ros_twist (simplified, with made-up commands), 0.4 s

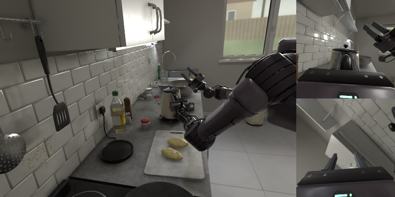R 756 -113 1249, 61 41 68, -6 88 -48, 55. L 726 14 1106, 88 -36 32, -38 -93 0, 24. Camera -125 695 1483, 82 -46 -33, -51 -86 -7

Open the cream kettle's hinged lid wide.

right_twist: {linear: {x: 0.076, y: 0.017, z: -0.057}, angular: {x: 0.08, y: 0.95, z: 0.33}}
right_gripper: {position: 0.055}
left_twist: {linear: {x: 0.001, y: 0.001, z: 0.000}, angular: {x: 0.00, y: 0.00, z: 0.00}}
left_gripper: {position: 0.000}
